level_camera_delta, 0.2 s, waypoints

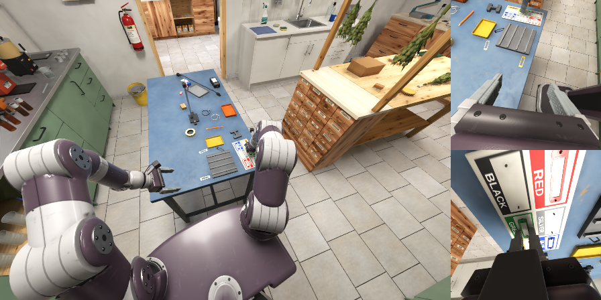R 164 824 616, -10 94 32, -94 1 -34, 16. L -248 666 318, 58 73 36, 45 8 -89, 94. Camera 849, 0 80 60, 100 0 0

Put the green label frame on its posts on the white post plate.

R500501500500500500496 L500500500500500500500
